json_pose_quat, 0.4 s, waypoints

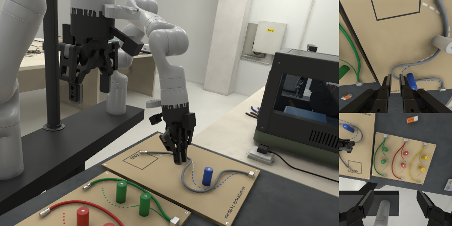R 435 -428 293, 0 0 -100, 0 -100 0, 85. L 571 -199 84, 27 -10 -96, 34 94 0, 18. Camera 729 -847 447, -28 90 -34, 93 34 12
{"right": {"position": [0.435, -0.428, 0.293], "rotation": [0.000, -1.000, 0.000, 0.000], "gripper": 0.085}, "left": {"position": [0.571, -0.199, 0.084], "rotation": [0.145, 0.170, 0.974, -0.027], "gripper": 0.018}}

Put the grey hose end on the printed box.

{"left": {"position": [0.490, -0.154, 0.084], "rotation": [0.066, -0.037, 0.997, 0.002], "gripper": 0.031}}
